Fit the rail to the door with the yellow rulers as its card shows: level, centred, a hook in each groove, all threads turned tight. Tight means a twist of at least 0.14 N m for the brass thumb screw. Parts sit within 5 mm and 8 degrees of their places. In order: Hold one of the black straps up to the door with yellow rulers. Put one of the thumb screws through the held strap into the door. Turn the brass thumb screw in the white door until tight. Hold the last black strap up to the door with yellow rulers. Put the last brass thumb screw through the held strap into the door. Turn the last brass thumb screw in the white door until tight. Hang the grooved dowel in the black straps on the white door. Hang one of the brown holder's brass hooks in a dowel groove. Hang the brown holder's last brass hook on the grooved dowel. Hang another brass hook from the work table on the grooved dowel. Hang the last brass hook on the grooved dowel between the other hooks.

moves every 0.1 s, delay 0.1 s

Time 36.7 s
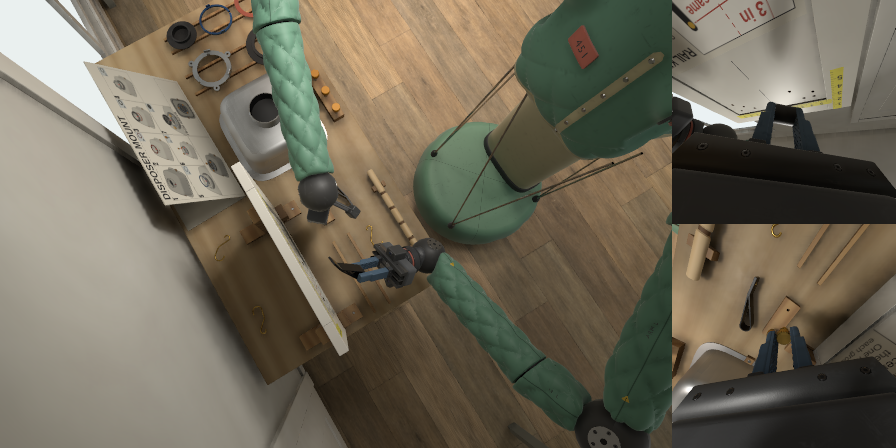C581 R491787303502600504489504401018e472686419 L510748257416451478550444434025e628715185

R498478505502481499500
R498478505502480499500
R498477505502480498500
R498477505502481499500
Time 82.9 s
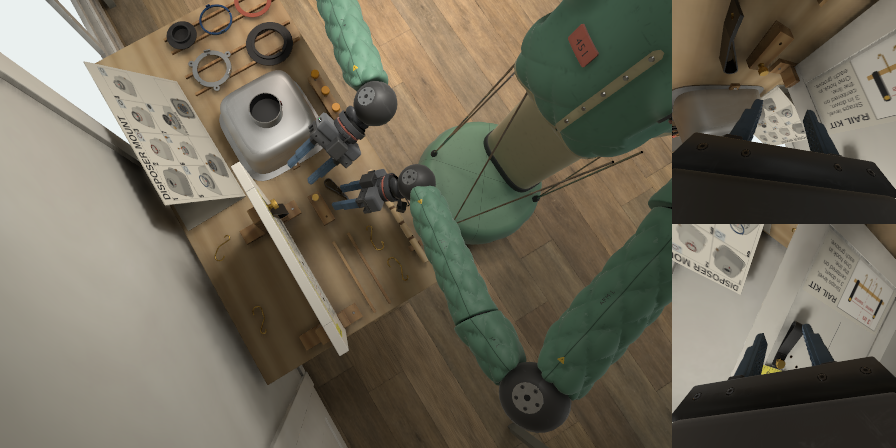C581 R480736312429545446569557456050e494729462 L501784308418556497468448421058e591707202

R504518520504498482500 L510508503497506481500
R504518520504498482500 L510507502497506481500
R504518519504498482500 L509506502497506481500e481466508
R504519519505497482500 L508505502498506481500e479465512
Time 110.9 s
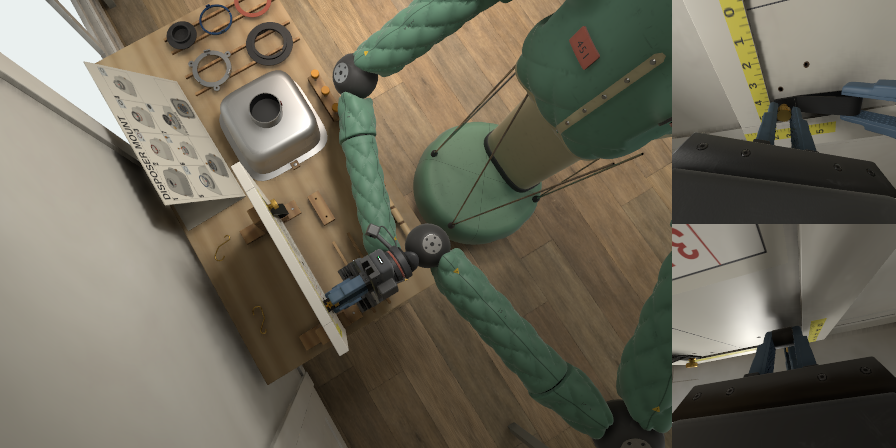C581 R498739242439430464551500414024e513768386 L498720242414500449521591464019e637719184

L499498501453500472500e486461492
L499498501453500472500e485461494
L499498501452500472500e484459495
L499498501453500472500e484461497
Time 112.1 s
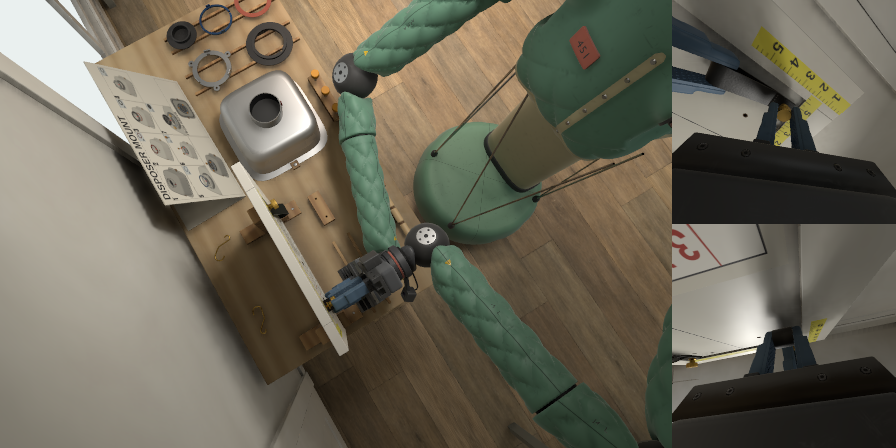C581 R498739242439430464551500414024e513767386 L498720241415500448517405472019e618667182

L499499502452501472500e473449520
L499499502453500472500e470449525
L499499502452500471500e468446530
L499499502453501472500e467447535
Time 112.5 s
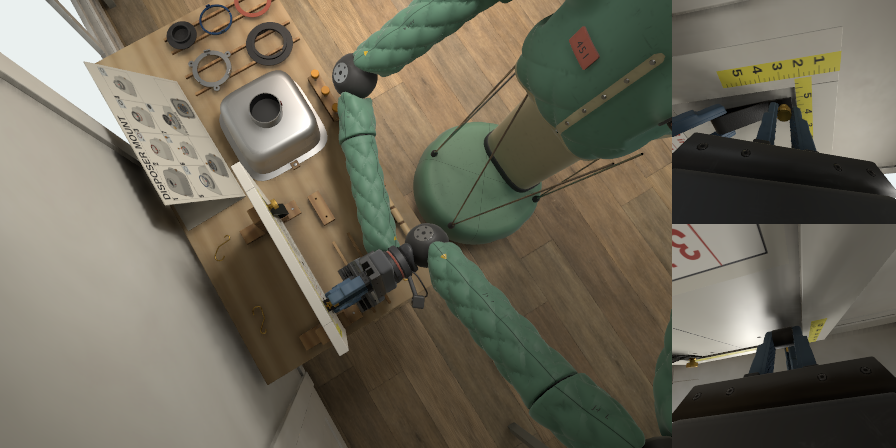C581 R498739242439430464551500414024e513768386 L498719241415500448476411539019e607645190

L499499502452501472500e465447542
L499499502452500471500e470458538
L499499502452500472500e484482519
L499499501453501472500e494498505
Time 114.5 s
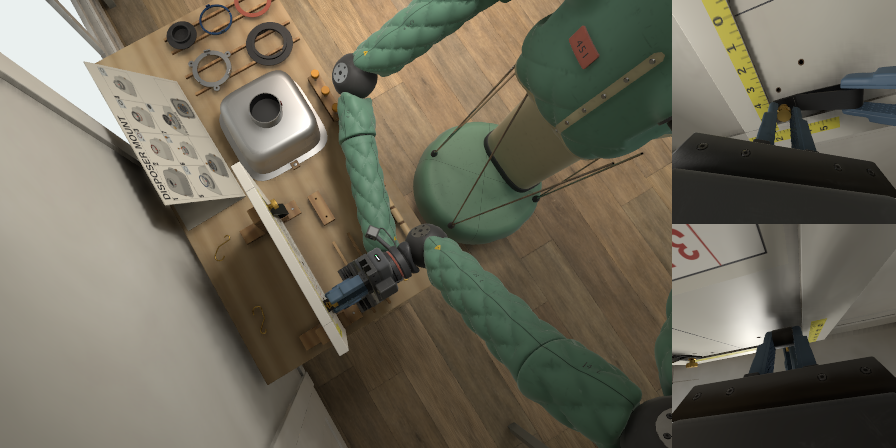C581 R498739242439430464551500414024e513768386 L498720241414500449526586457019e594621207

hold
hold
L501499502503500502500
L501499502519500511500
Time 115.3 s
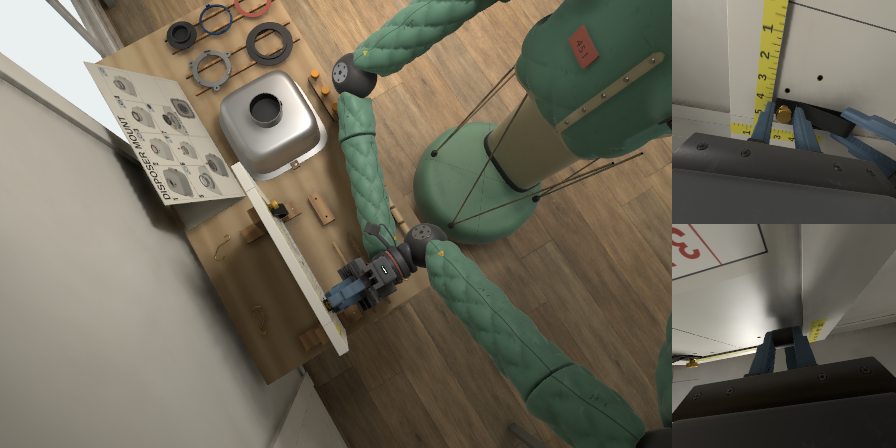C581 R498739242439430463551500414024e513768386 L497720241414500449497600506027e603636195

L500498503545500528500e525558476
L500498503544500528500
L500498503545501528500e522553485
L501498502545501528500
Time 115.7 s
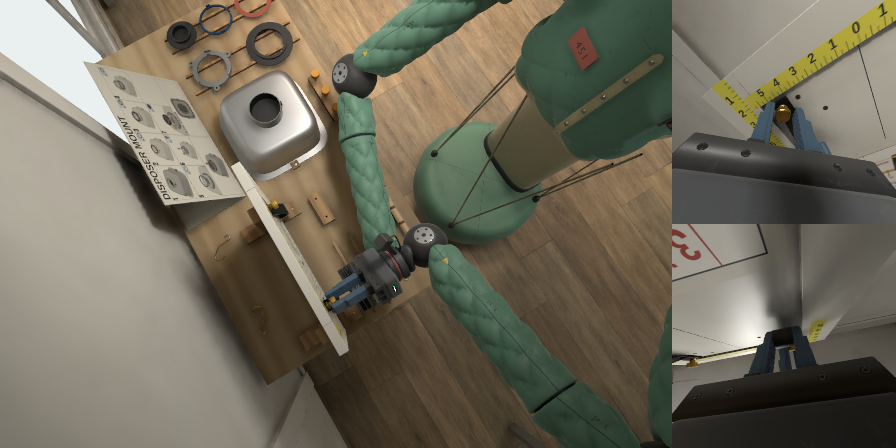C581 R498740242439430464551500414024e513768386 L497720241414500448461566564027e614660184

L501499501545500527500e519547491
L501499501546500528500
L500498502545500528500e515544497
L500499502544500527500
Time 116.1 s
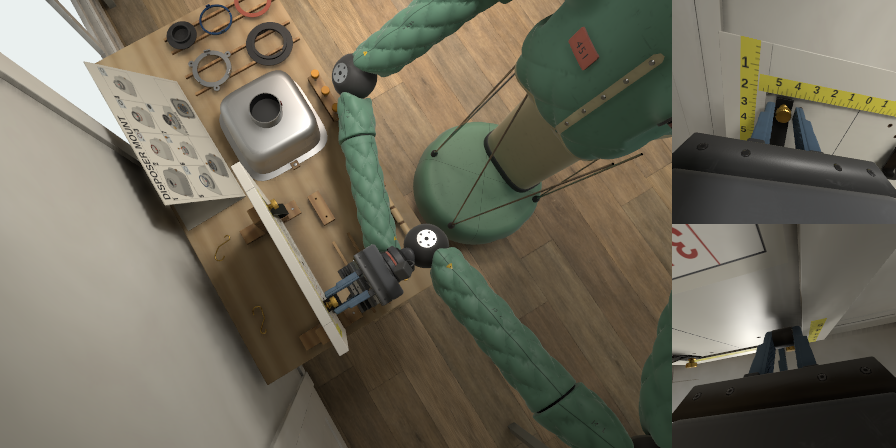C581 R498739242439430464551500414024e513768386 L498719241414500448448494586027e623680180

L500498502546500528500e513541501
L501500502545500528500
L501499502545500528500e513542504
L501499502545500528500
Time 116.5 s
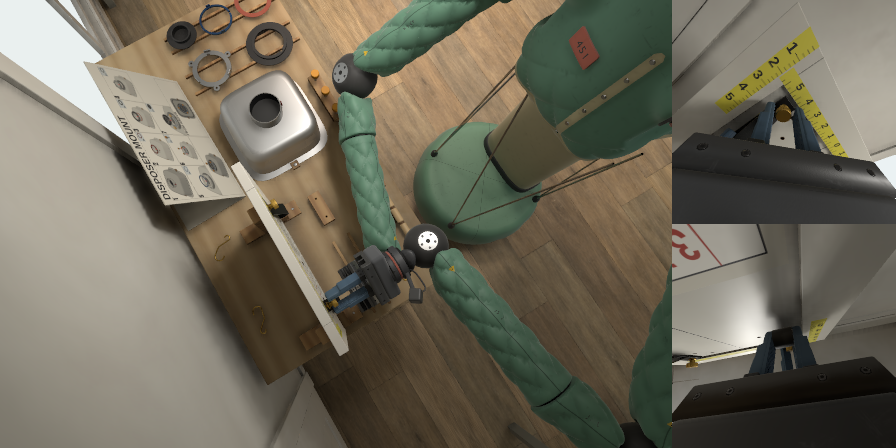C581 R498739242439430464551500414024e513768386 L497720241414500448469420551027e631702181

L500498502546500528500e511539507
L500499502546500528500
L500498502546500528500e510538510
L501499502544500527500
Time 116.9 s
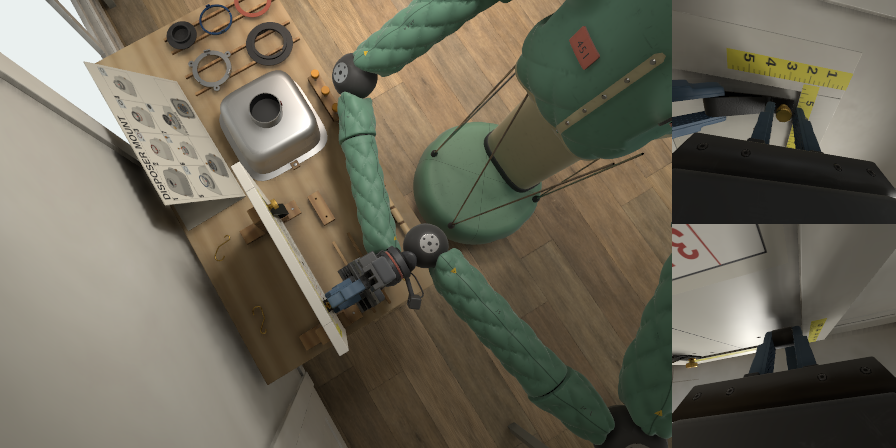C581 R498739242439430464551500414024e513768386 L497720241414500448502400495027e635714183

L501498502544500527500e509538513
L501499502545500527500
L500498502544500527500e509539517
L500499502545500528500
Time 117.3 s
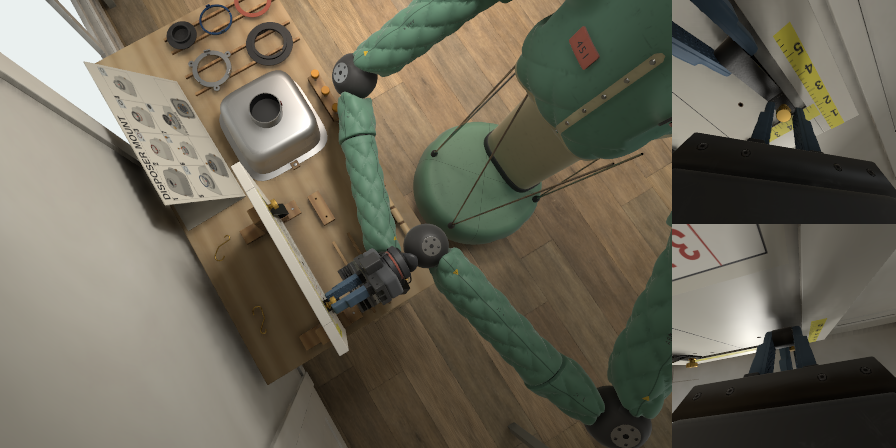C581 R498739242439430464551500414024e513768386 L497719241414501448537432437027e639730188

L500499502545500527500e508542522
L501499502546500527500e507543525
L501498502545500528500e506543529
L501499502545499528500
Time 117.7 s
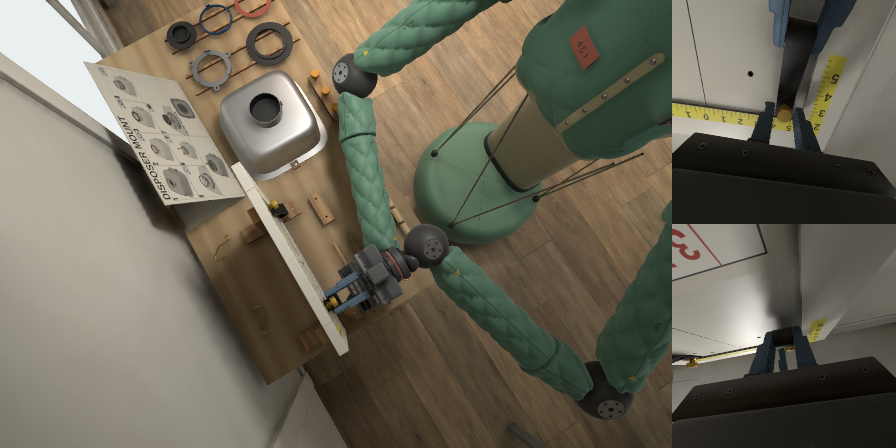C581 R498739242439430464551500414024e513768386 L497719241414501449551504414027e643748198

L501499502544500527500e505545537
L500498502544500527500
L500498502545500527500e502545546
L500499502546500527500e500546553
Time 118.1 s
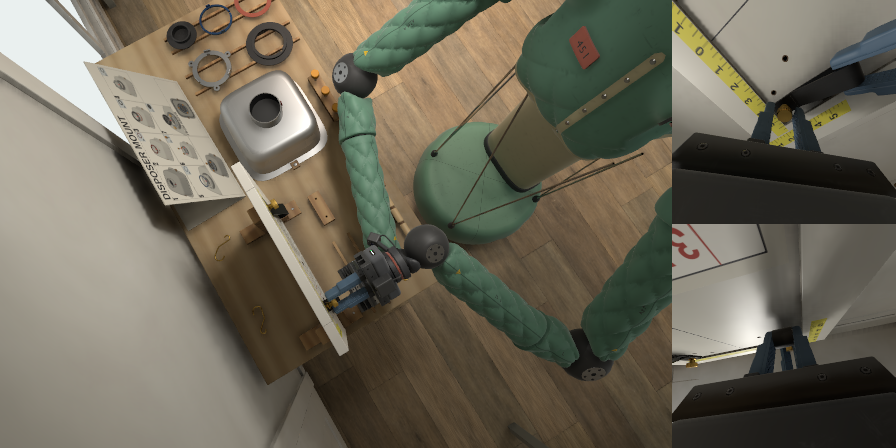C581 R498739242439430464551500414024e513768386 L497720241414501449532579447027e646773218

L501498502545499527500e498545559
L501499502545499528500e495545567
L501498502544499528500e492541571
L500499502546500528500e489538578
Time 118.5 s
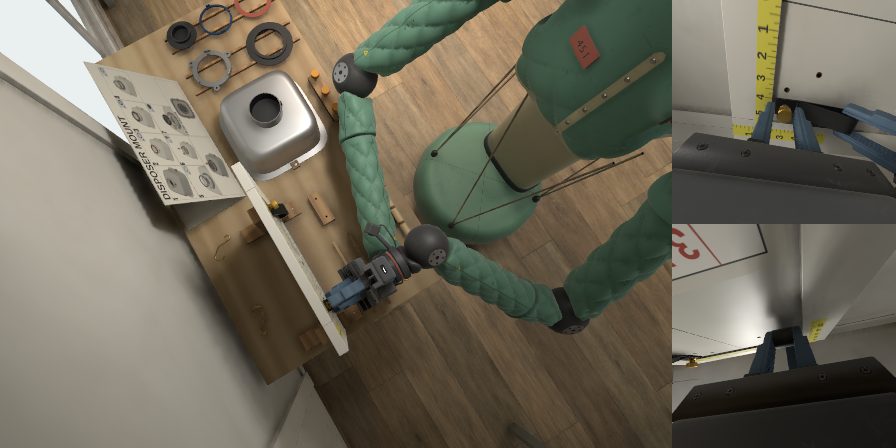C581 R498740242439430464551500414024e513768386 L497720241414500449495599510027e645791245

L500498502543500526500e486530577
L501499501527499516500
L501499501509499506500
hold
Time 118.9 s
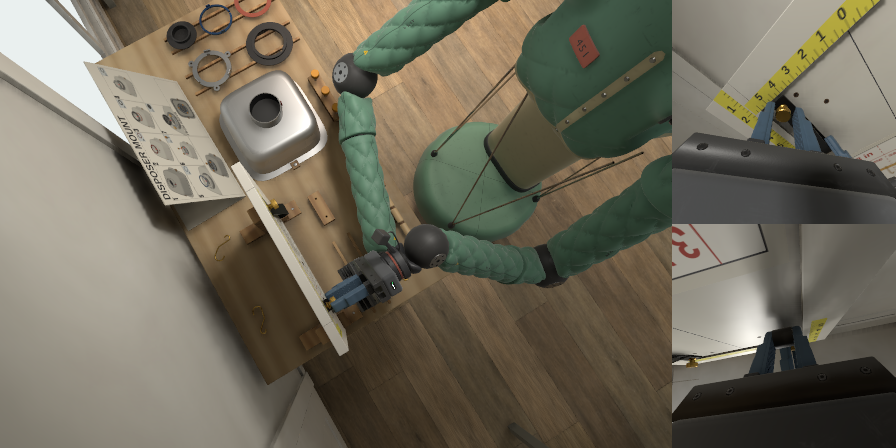C581 R498739242439430463551500414024e513768386 L497720241414501449472583548027e642799266

L501498500499500500473
L501498501
hold
hold
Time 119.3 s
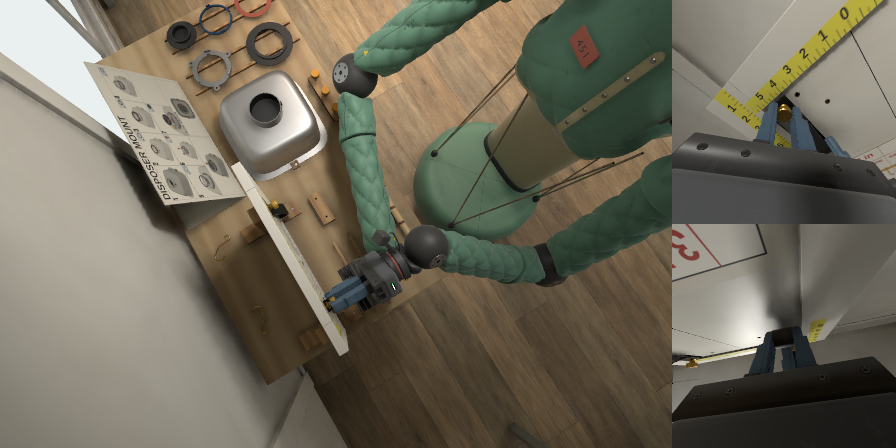C581 R498740241439430464551500414024e513768386 L497720241414500449472583548019e642799267

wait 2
L500498502481500489500e499495486
L500498503463500478500
L500498503455500473500e508472429
L500498502454501473500
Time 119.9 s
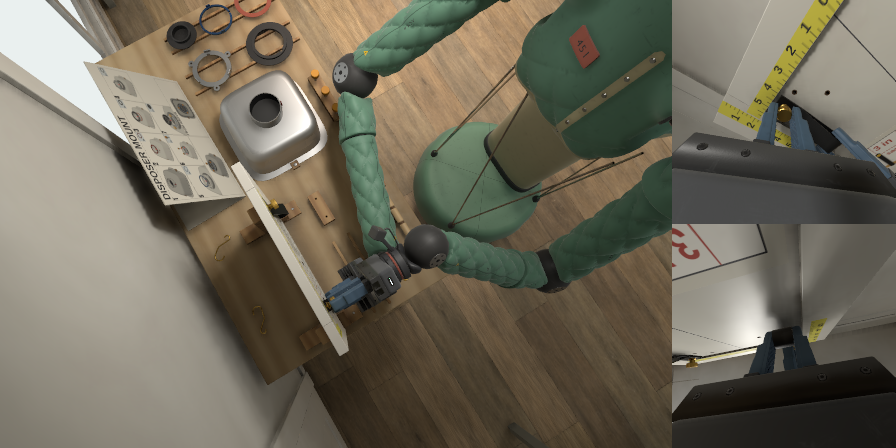C581 R498739242439430464551500414024e513768386 L497720241414500449486596524019e643797259

L500498502454501473500e505458424
L500498503453500472500e501454428
L499499503453500472500e499451435
L499499503454501473500
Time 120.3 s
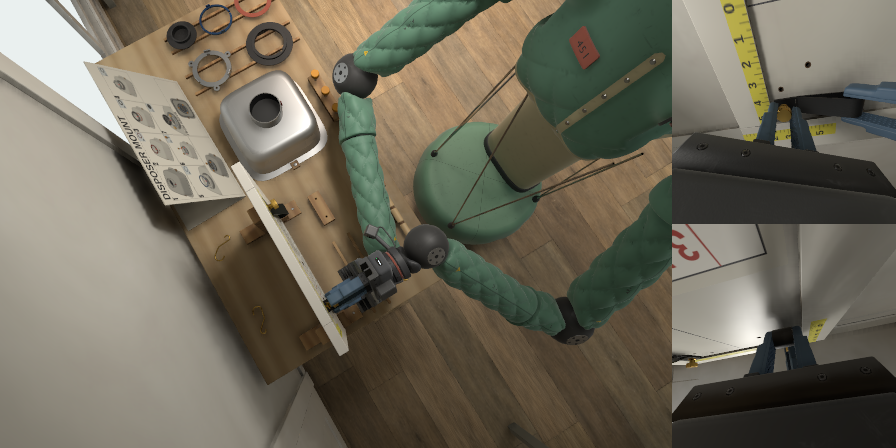C581 R498740241439430464551500414024e513768386 L497719241414500448529583452019e646775222

L500499503455501473500e495452451
L500499503454501472500
L500499502455501473500e493452460
L500499502454501473500
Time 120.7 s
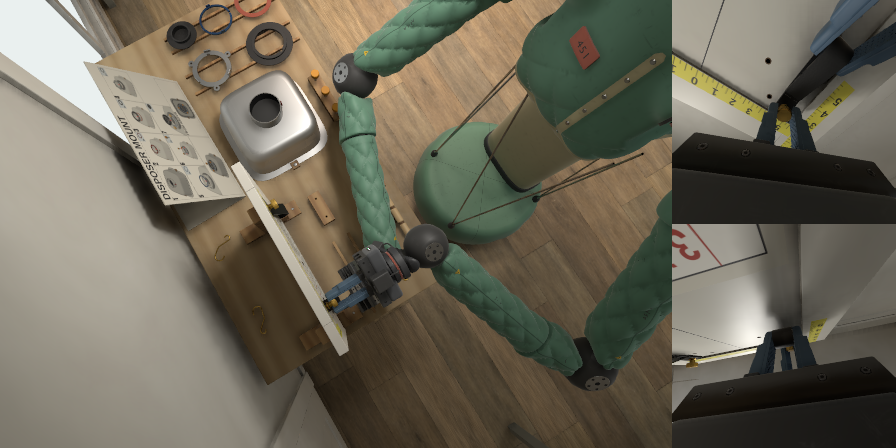C581 R498740242439430464551500414024e513768386 L497719241414501448550529418019e645760207

L500499502454501473500e491454470
L500499502454500473500
L500499502455500473500e489457478
L500499502455500473500
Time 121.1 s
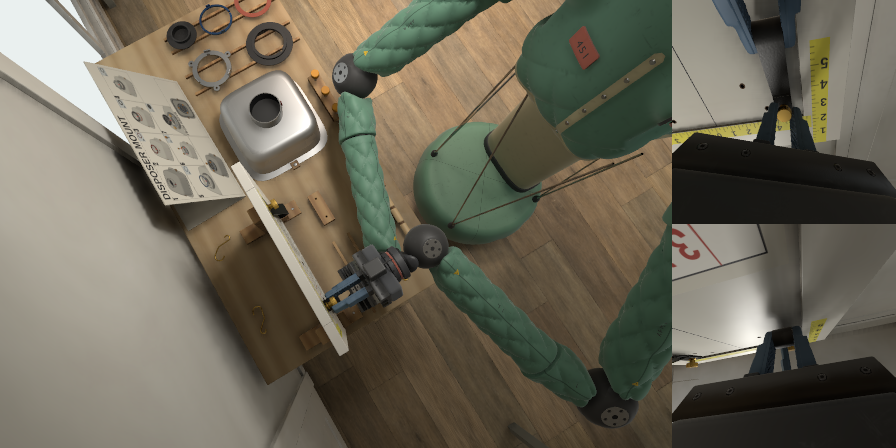C581 R498739242439430464551500414024e513768386 L497719241414500448543445429019e641737191

L500499502455500473500e489459482
L500499502454500473500
L500499502455500473500e488461487
L500499502455500473500
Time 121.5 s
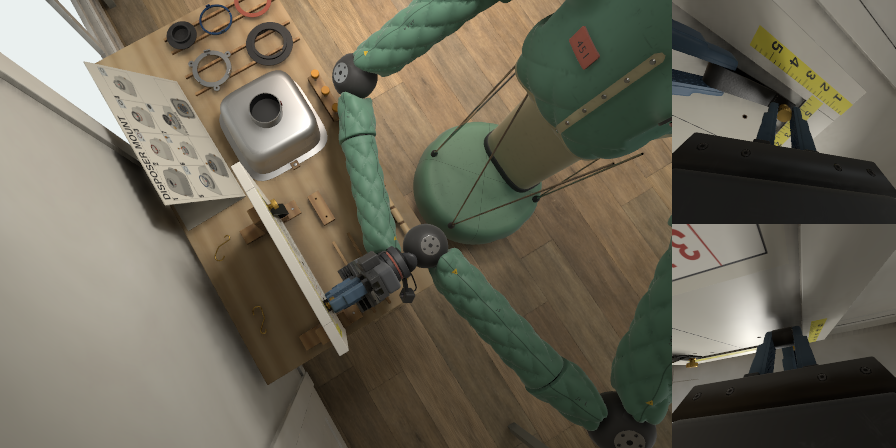C581 R498740242439430464551500414024e513768386 L497719241414500448516405474019e638724186

L500499502455500473500e488462490
L500498502454500472500
L500498502454500472500e485461494
L500498502455500473500
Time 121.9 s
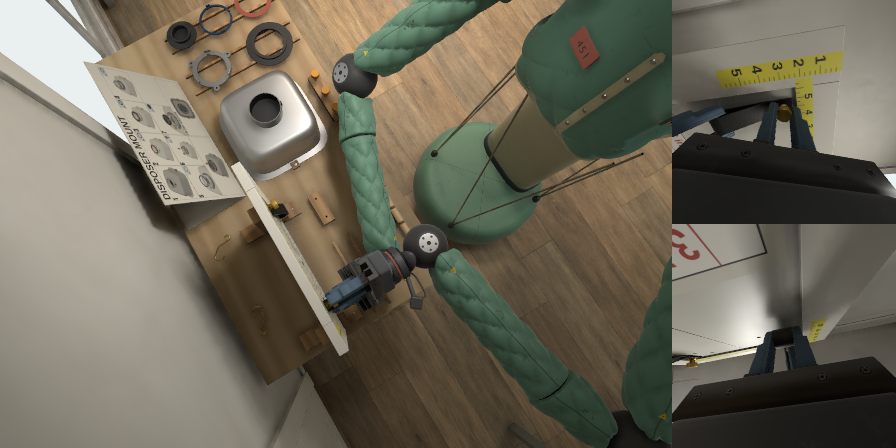C581 R498740242439430464551500414024e513768386 L497720241414500448472416546019e631703181

L500498502455500473500e485462497
L500498502455500473500
L500498502455500473500e484458499
L500498502455501473500
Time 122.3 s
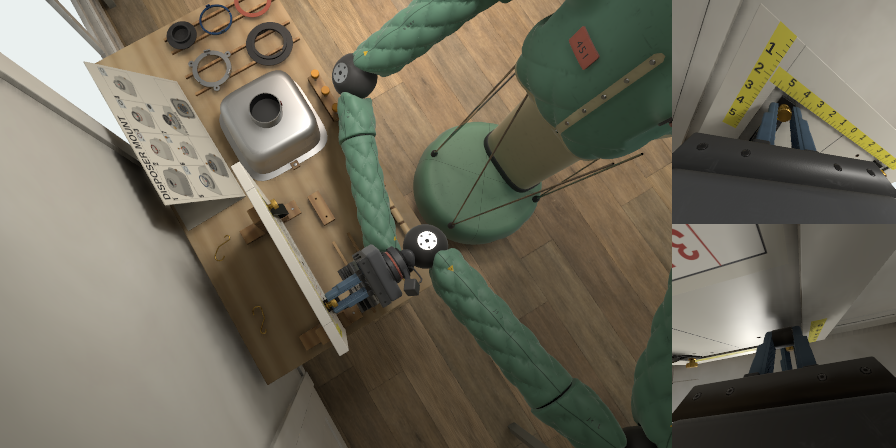C581 R498739242439430464551500414024e513768386 L497720241414500448451469581019e627691180

L499498502454500473500e481458504
L499498502454500473500
L499498502454501473500e479454509
L499498502455501473500
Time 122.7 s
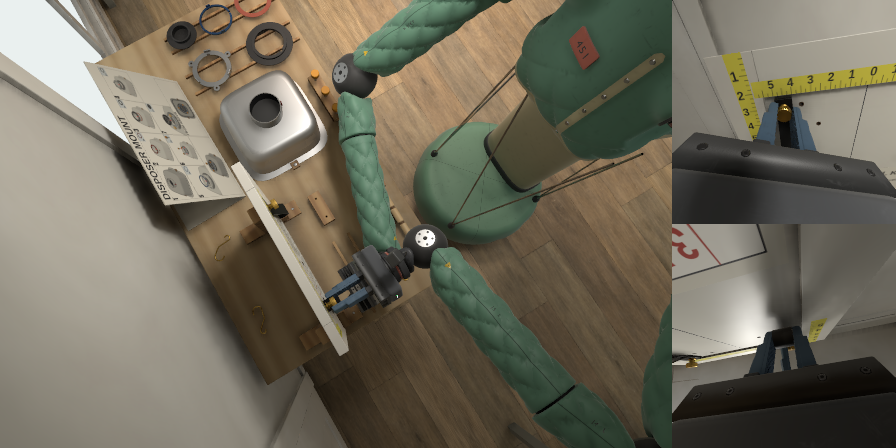C581 R498739242439430464551500414024e513768386 L497720241414500448454544577019e620672181

L499498502454500473500e474450516
L499499502454500472500
L499499502454500472500
L499499502455501473500e470451529
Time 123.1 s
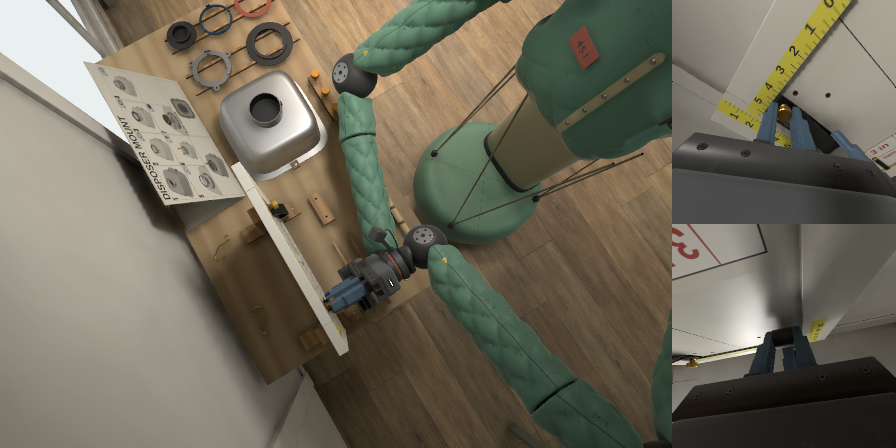C581 R498739242439430464551500414024e513767386 L497720241414500448483595528019e610651187

L499499502455501473500
L499499502459501475500
L499499502474500484500
L499499502490500494500
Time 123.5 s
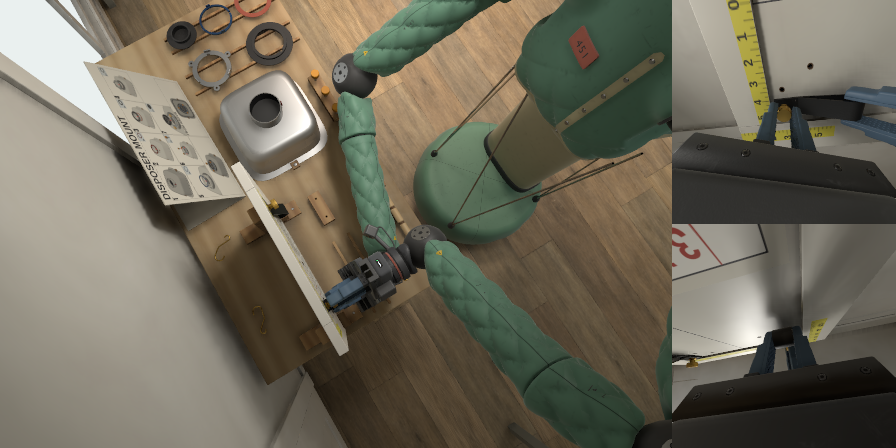C581 R498739242439430464551500414024e513768386 L497719241414500449521591465019e599629200

hold
hold
L500499502500500500510
L499499502500500500508
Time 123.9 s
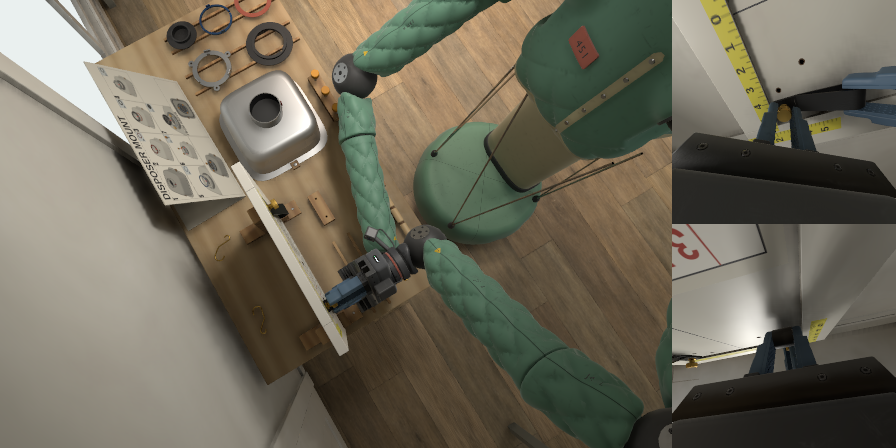C581 R498739242439430464551500414024e513768386 L497719241414500449526586456019e597625203

hold
hold
R501498502 L501498503511500506500
L501498503528500517500
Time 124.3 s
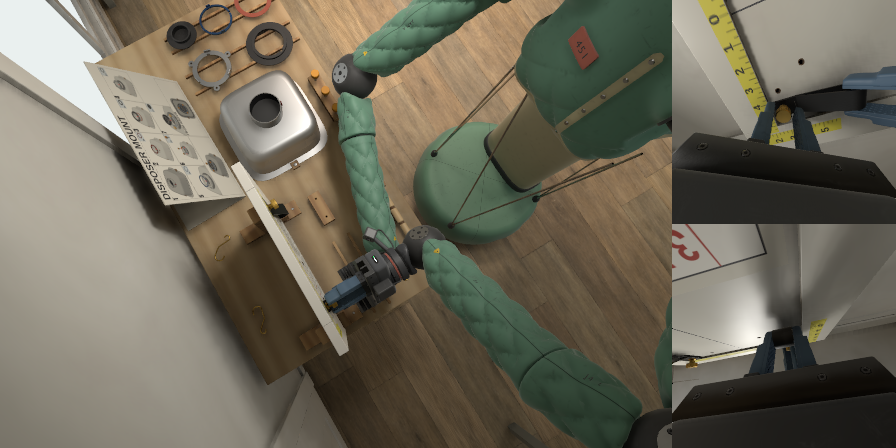C581 R498739241439430464551500414024e513768386 L497719241414500449526587457027e598627201

L501499502541500525500
L501499501545500527500e526557468
L501499501546501528500
L500498502546501528500
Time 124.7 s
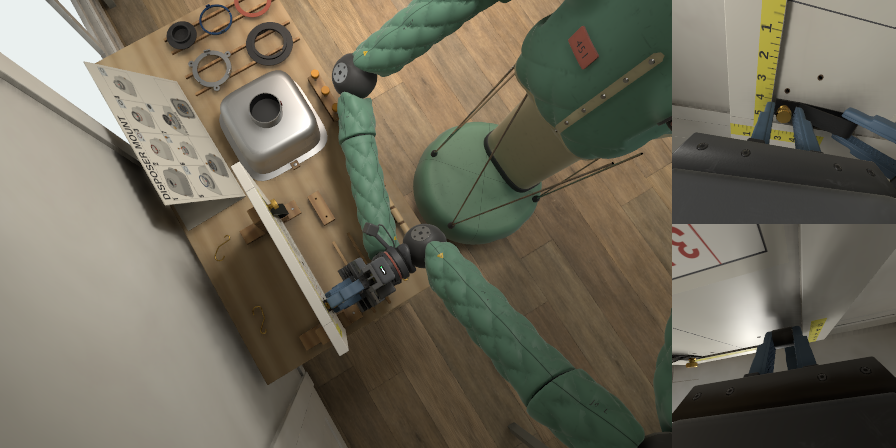C581 R498739242439430463551500414024e513768386 L497720241414501448497600506027e607643191

L500498503545500528500e522555482
L500498503545500528500
L500499503544500527500e518548489
L501499501545500528500
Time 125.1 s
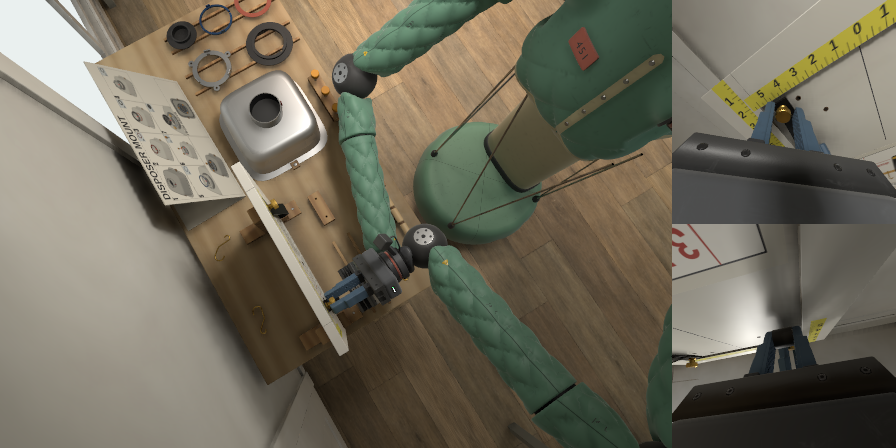C581 R498739242439430464551500414024e513768386 L497719241414500448462566565027e617666182

L501498501544500527500e518545494
L501500502545501528500
L501498502544500528500e514542499
L501499502545500528500
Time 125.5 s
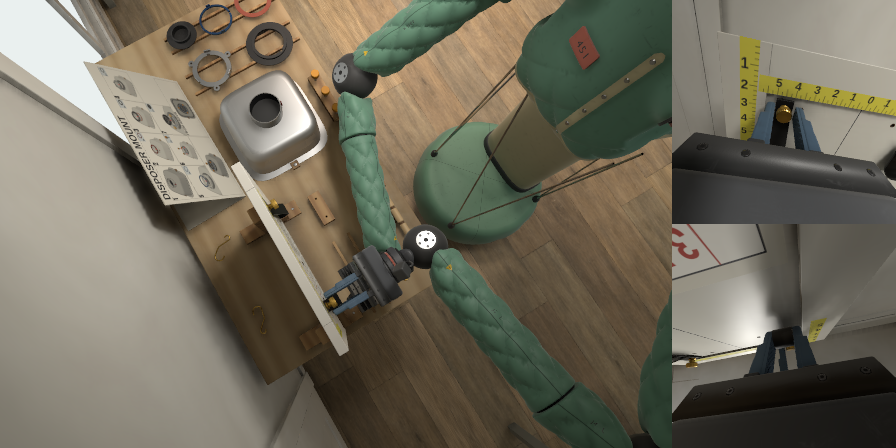C581 R498739242439430464551500414024e513768386 L497720241414500449449485585027e627689180

L500498502546500528500e512541503
L500499502545500527500
L501499503545500527500e511540506
L501499502545500528500
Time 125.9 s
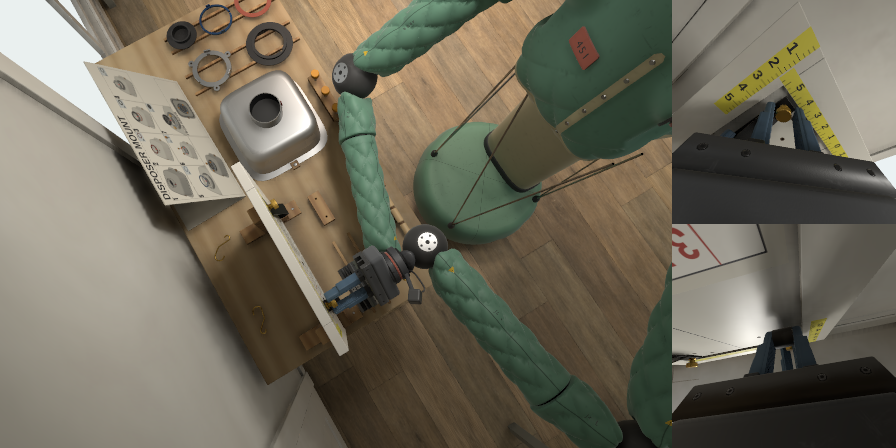C581 R498739242439430464551500414024e513768386 L497719241414500448469420551027e632706181

L501498502545500528500e511539509
L501499502546500528500
L500498502546500528500e509539512
L500499502545500527500
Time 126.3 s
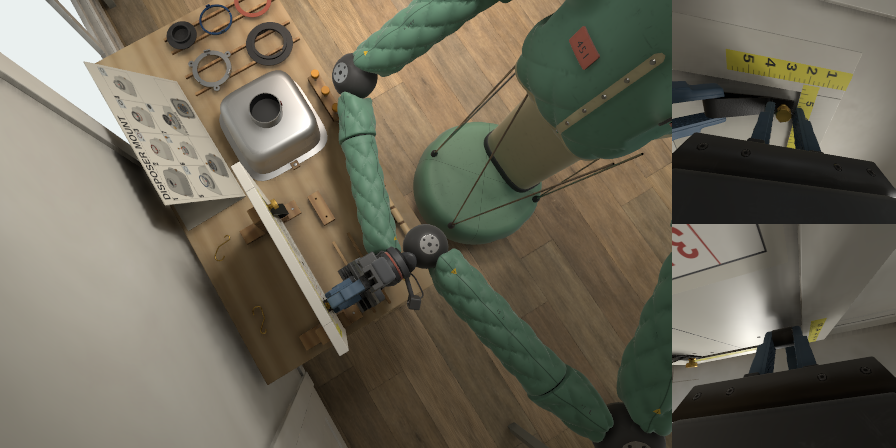C581 R498739242439430464551500414024e513768386 L497720241414501448507401488027e637723186

L500498502545500528500e508539516
L501499502545500528500
L501498502546500528500e509541521
L501499502545500527500
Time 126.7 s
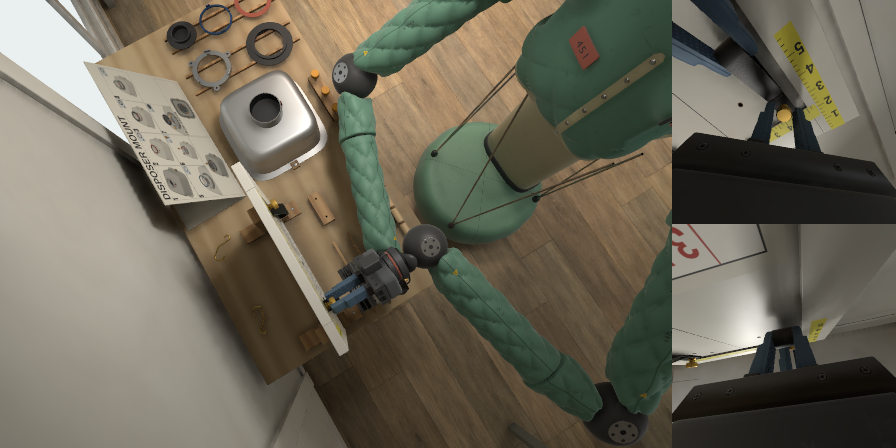C581 R498739242439430464551500414024e513768386 L497720241414500449541440431027e641740193

L501498502545500527500e507542526
L501499503544500527500
L500498502545500527500e505545533
L501499502545500527500e504545537
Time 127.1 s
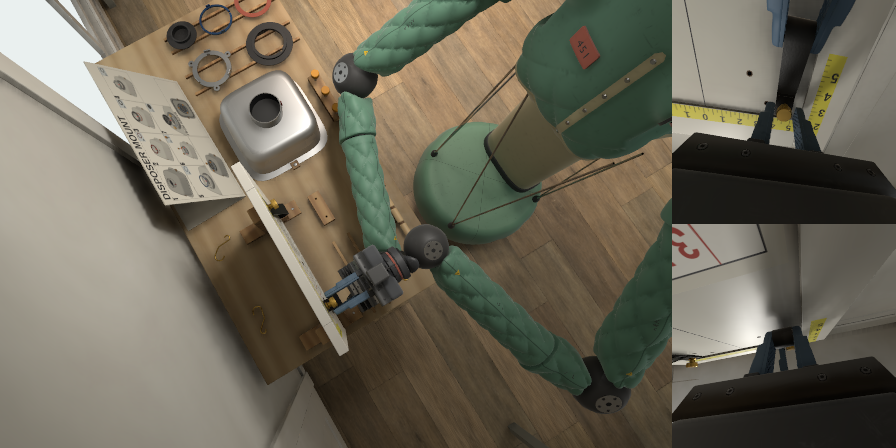C581 R498739242439430464551500414024e513768386 L497719241414501449551503414027e644754202

L501498502544499527500e503545542
L501499502545499527500
L500499502545500527500e500547555
L501499502544500527500e498544558
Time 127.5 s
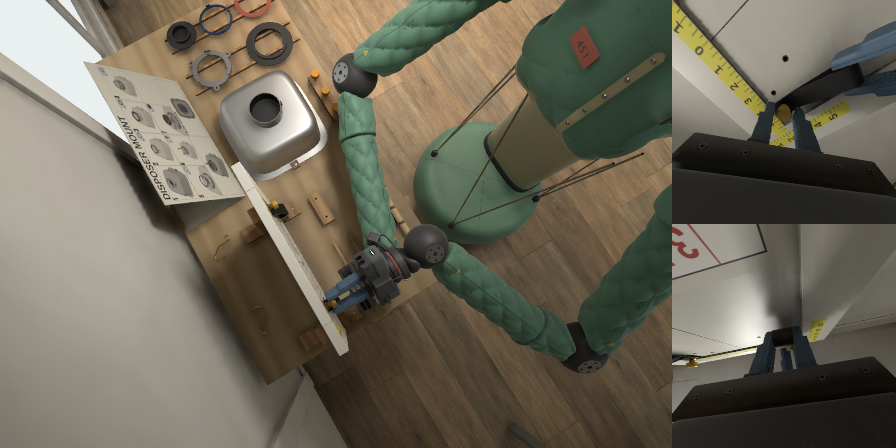C581 R498739242439430464551500414024e513768386 L497719241414501449536573441027e646774220

L501498502544499527500e495542565
L501499502545499527500e492540572
L500499502545499527500e488536577
L500499502546500528500e485531583
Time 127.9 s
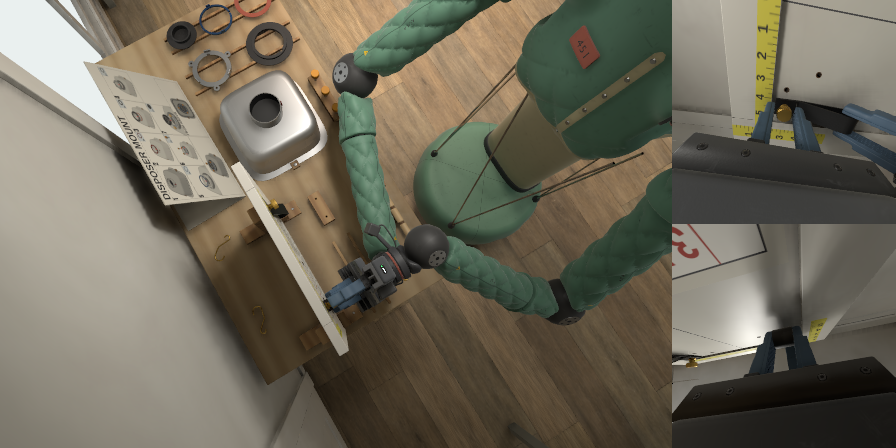C581 R498739242439430464551500414024e513768386 L497719241414501449500600501027e645791247

L501498502534499522500
L501499502518499511500
L501498501e496501506
Le498498495
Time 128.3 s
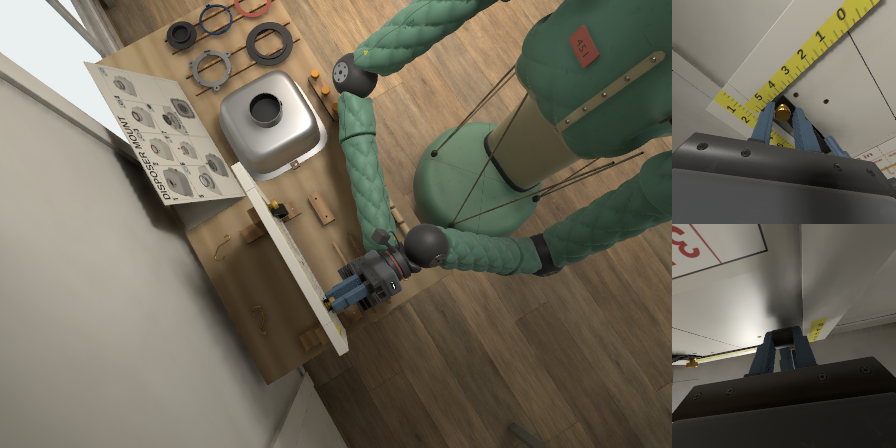C581 R498739242439430463551500414024e513768386 L497720242414500449472583548027e640801274

L501498500499500500474
hold
hold
hold
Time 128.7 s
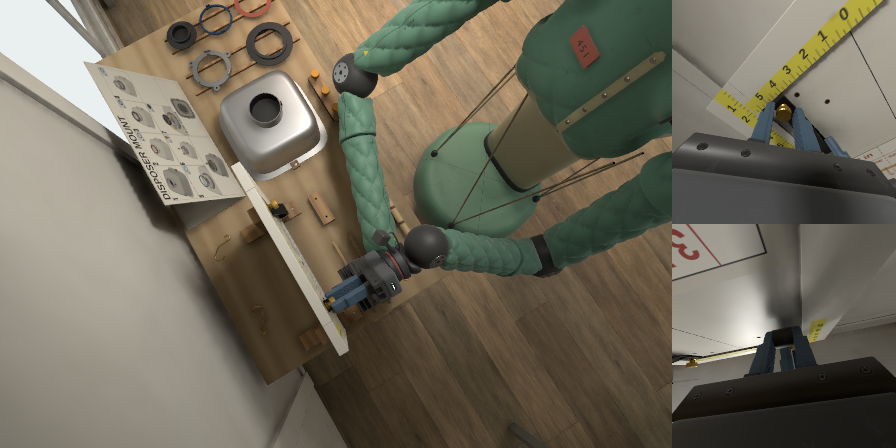C581 R498739242439430464551500414024e513768386 L497719241414500449472583548019e641801273

hold
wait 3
L500499502481500489500e504490462
L500498502462500478500e510477427
L500498502452501472500
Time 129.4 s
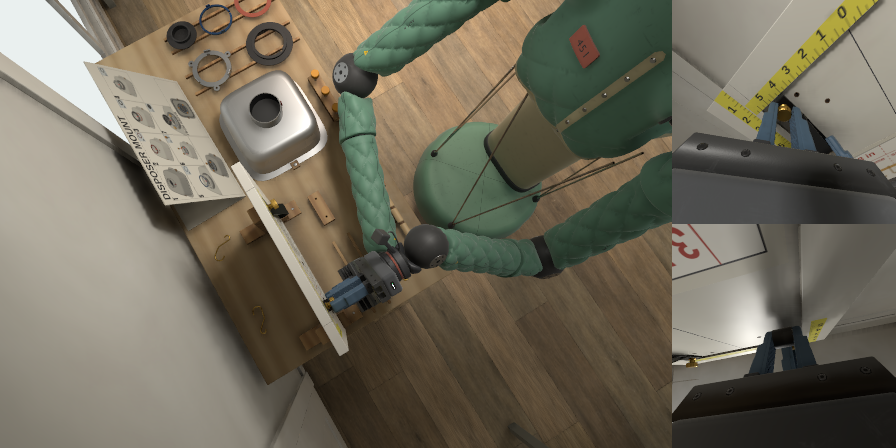C581 R498739242439430464551500414024e513768386 L497720241414500449476589540018e641800268

L500498502453501472500e508461419
L500498502453500472500e504456422
L500498502452500472500
L500498502453501472500e499452437
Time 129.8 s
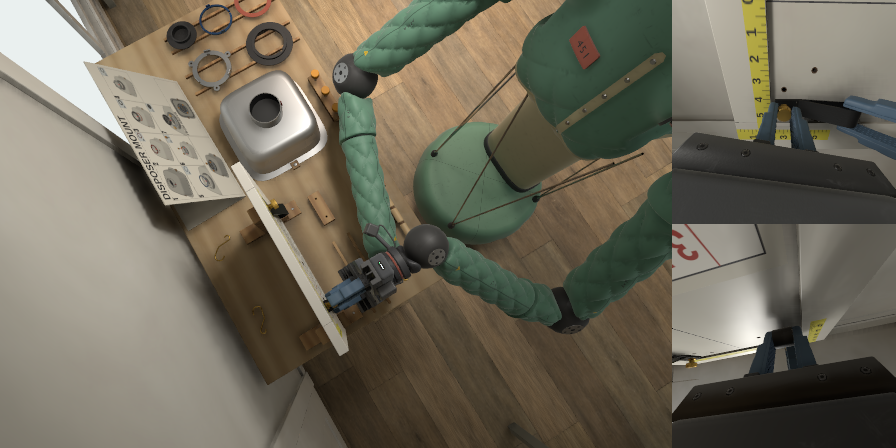C581 R498739241439430464551500414024e513768386 L497720241414501448517595473018e646784234

L500498502452501472500e497448441
L500498502452501472500e495448448
L500498502453501472500e493450456
L500498502453500473500e492452462
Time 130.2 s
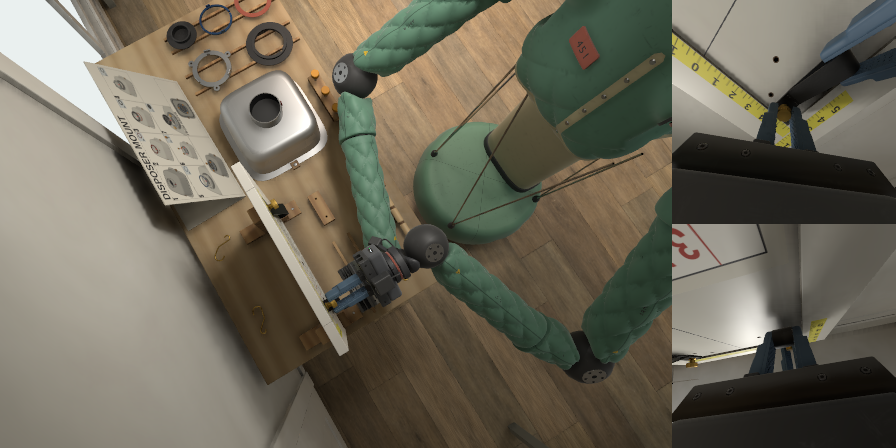C581 R498739242439430464551500414024e513768386 L497720241414501449547543423018e645764210

L500498502453500473500
L500498502453501472500e490454472
L500498502452500472500
L500498502453500472500e489455477
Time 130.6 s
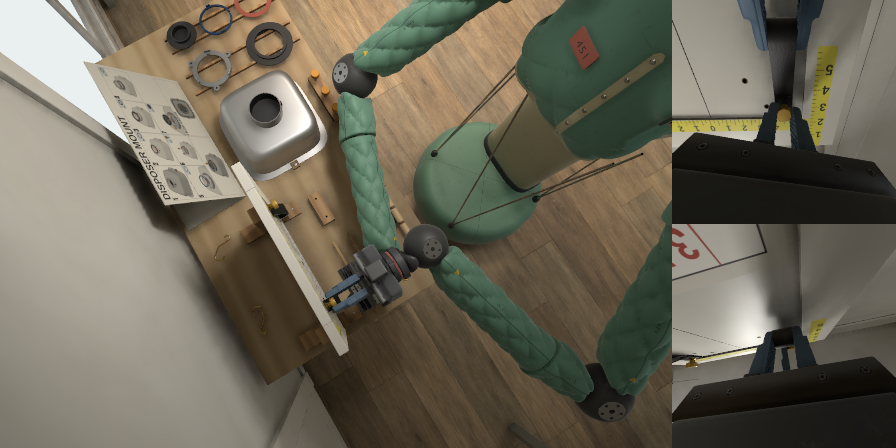C581 R498739242439430464551500414024e513768386 L497720241414500448546456423018e641739193

L500498502454500472500
L500498502454500472500e488459483
L500498502453500472500
L499498502454501472500e487460488
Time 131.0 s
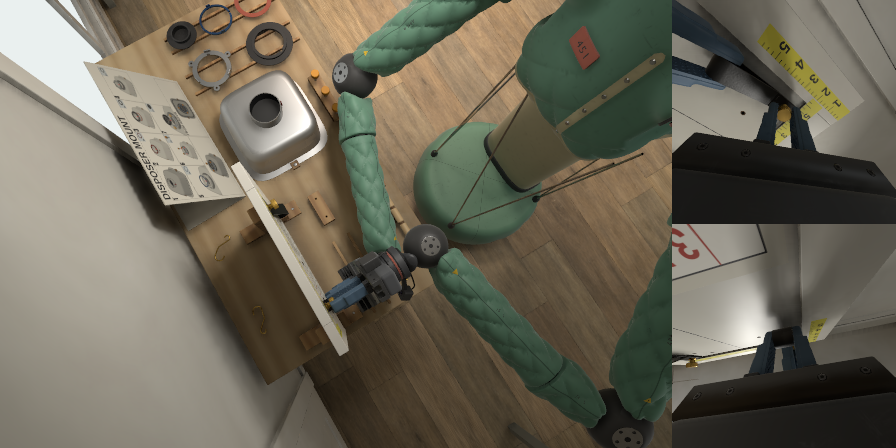C581 R498739242439430464551500414024e513768386 L497720241414500448521409465018e638726187

L499498502453500471500
L499499502453500472500e486460491
L499499502453500472500
L499499502454501473500e486461495
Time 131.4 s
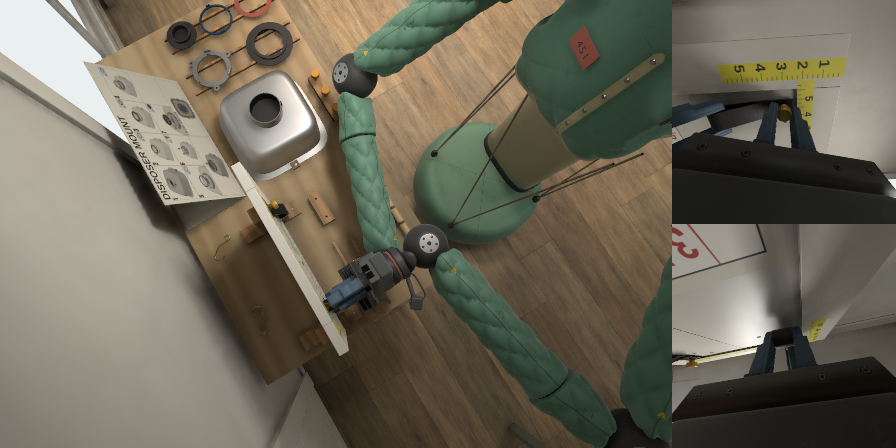C581 R498739242439430464551500414024e513768386 L497719241414500448476411540018e632705181

L499499502453501472500
L499499502453500472500e483459498
L499499502453500472500
L499499502454500472500e482460502
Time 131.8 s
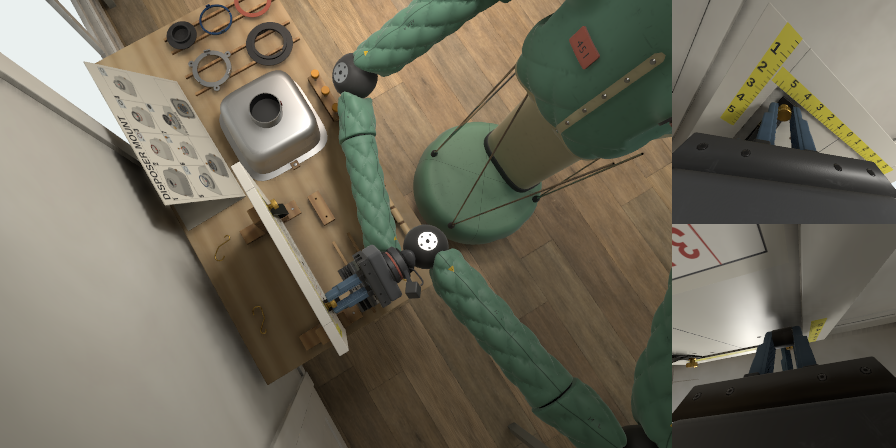C581 R498739242439430464551500414024e513768386 L497719241414500449452462579018e628691180

L499499502454500472500e480456504
L499499502453500472500
L499499502454500472500
L499499502454500472500e476452512
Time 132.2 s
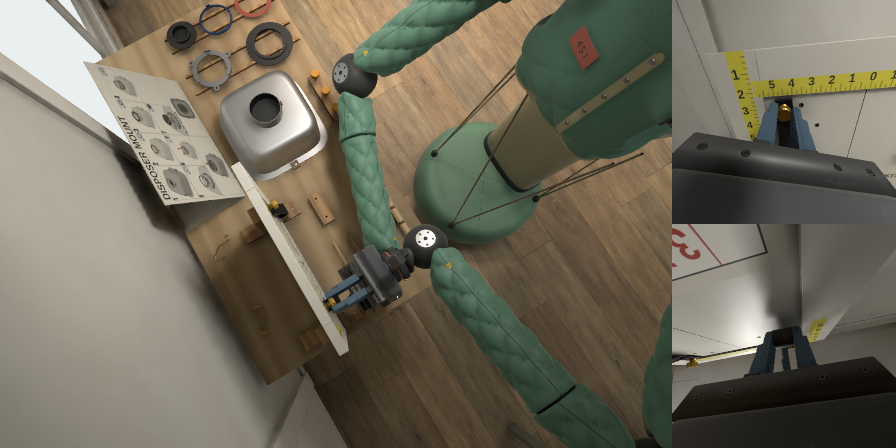C581 R498739242439430464551500414024e513768386 L497719241414500449455549575018e619668182

L499499502453500472500
L499499502454500472500
L499499502454500472500e470449524
L499499502453500471500
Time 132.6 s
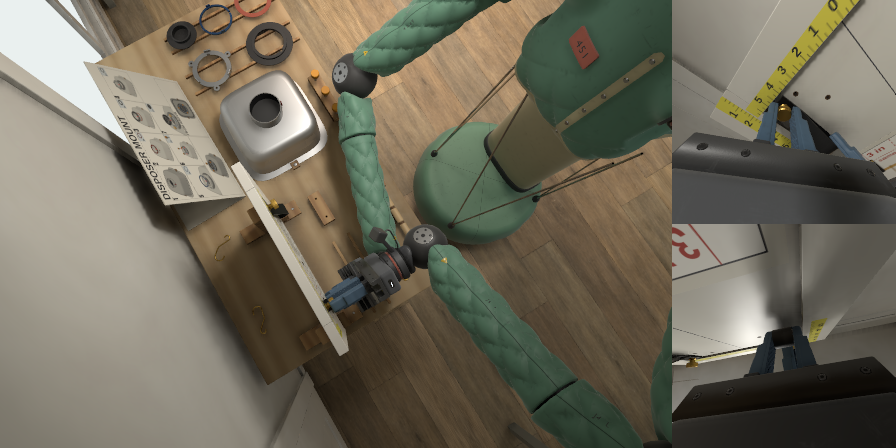C581 R498739242439430464551500414024e513768386 L497719241414500449481593531018e611652187

L499499502456500474500
L499499502471500483500
hold
L500498501499500499500
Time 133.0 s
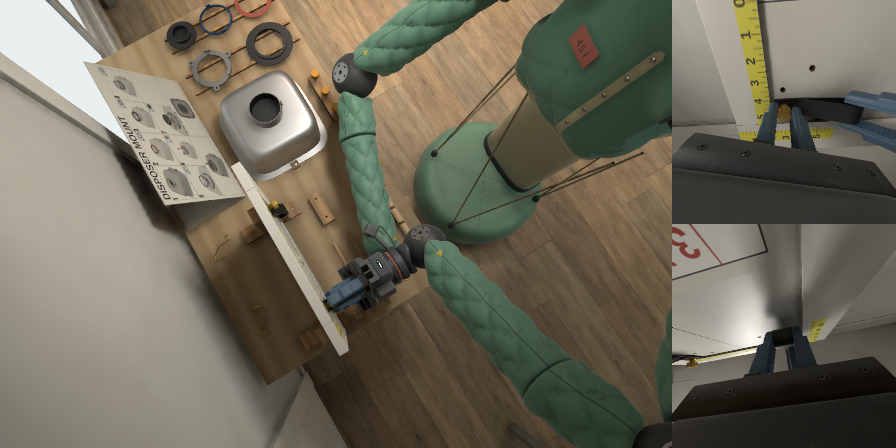C581 R498739242439430463551500414024e513767386 L497720241414500449516595472018e600632198

hold
L500498501501500500510
L500498501501500500509
hold
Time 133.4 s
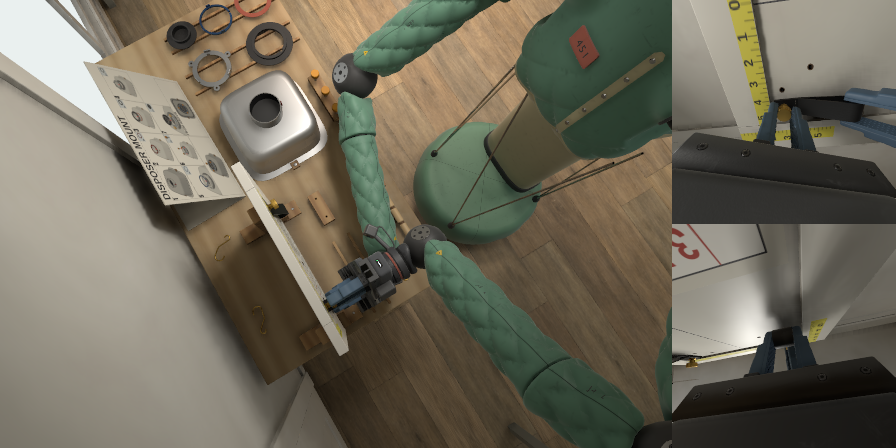C581 R498739242439430464551500414024e513767386 L497720241414500449517595472018e600631198

L500499503
L500499504503500502500
L499499504518500511500
L500499503535500521500e520545475
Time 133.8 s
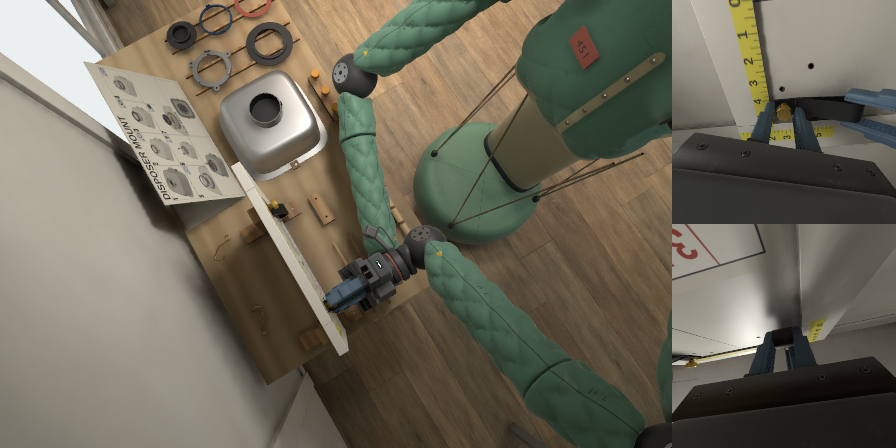C581 R498739241439430463551500414024e513767386 L497719241414500449516595474027e601632198

L501499501543500526500
L501498501545500527500
L501498501546500528500e524557479
L501499502544501528500
